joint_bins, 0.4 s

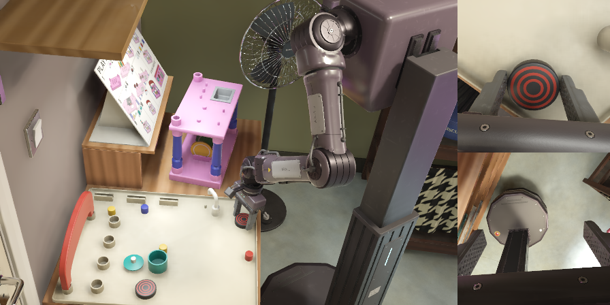R joints 121 44 -112 120 -79 19 163, 410 -170 1220, 0 0 -100, 0 -100 0, 110. L joints -44 12 1 99 -5 -56 104, 166 304 780, 0 12 -99, 100 3 0, 59. Torso joints 934. Base. Camera -754 1027 1995, 64 -45 -63, -53 -85 7

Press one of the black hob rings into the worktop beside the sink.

128 128 128 128 128 128 128 255 123 127 131 139 126 122 128 107 128 128 128 128
